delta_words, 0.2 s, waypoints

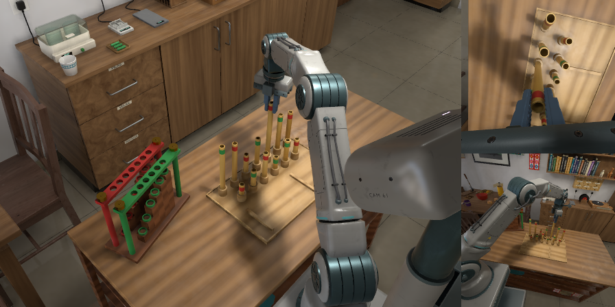R 131 872 1124, 0 100 0, 88 0 -48, 16. Base. Camera 1119, 0 69 72, 100 0 0

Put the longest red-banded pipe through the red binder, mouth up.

R left 1 up 47 near 1 close 6 B500500500
